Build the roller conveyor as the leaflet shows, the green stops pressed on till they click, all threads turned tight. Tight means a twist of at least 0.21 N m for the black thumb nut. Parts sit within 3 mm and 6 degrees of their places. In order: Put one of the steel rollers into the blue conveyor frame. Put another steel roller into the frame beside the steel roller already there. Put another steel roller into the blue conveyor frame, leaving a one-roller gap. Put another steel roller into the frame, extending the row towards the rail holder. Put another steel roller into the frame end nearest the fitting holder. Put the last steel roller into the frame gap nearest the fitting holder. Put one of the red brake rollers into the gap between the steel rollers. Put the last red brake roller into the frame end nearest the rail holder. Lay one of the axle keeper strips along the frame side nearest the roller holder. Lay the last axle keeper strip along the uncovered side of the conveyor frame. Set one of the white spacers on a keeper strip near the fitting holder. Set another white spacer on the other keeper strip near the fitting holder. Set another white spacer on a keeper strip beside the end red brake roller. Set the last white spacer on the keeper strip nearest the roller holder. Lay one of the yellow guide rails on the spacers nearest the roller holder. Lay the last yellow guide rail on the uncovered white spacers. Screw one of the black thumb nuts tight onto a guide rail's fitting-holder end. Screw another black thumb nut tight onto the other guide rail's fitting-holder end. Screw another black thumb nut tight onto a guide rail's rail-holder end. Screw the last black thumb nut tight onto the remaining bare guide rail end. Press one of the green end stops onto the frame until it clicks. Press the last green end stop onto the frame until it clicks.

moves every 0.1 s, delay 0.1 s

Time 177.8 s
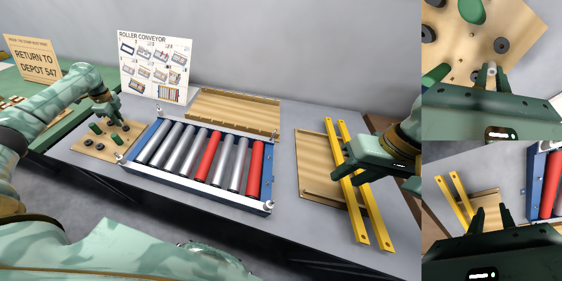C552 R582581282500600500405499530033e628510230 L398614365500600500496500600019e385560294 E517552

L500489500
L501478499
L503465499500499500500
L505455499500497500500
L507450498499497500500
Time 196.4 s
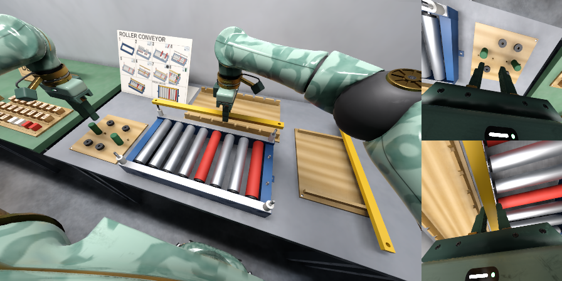C552 R517588345502600499469500405021e559531287 L400581339500600500405500530033e370536274 E517552

R500504500
R500503499
R500503499
hold
hold
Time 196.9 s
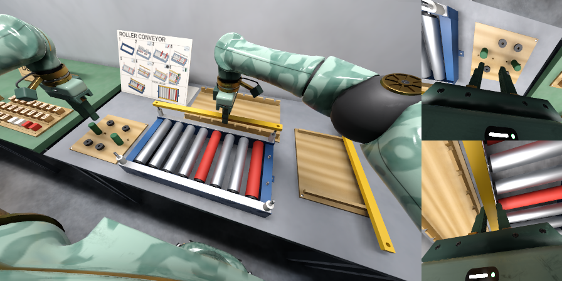C552 R517590345502600499469500405021e559532288 L400582339500600500405500530033e370536274 E517552

hold
R501500500
R501501500
R501503500
R500503499
R500503499
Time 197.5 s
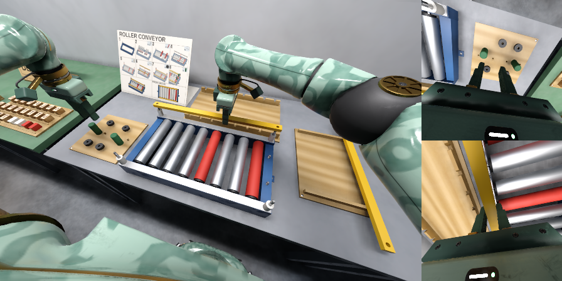C552 R517591345502600499469500405021e559533288 L400582339500600500405500530033e370536274 E517552

R500502500
R500501500
hold
hold
hold
R499503499501500502500
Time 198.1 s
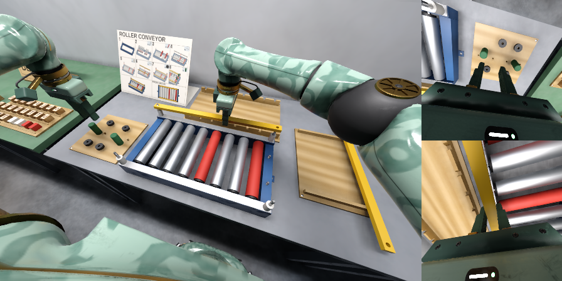C552 R517592345503600499469500405021e558533288 L400582339500600500405500530033e370536274 E517552

R499506499501500503500e505501501
R500507500
R500507499
R500506499500500501500
R500504499
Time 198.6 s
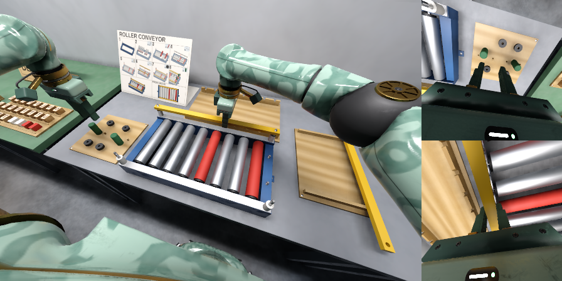C552 R517596345500600500470500405021e560535288 L400582339500600500405500530033e370536274 E517552

hold
R500500500500500500512
hold
hold
hold
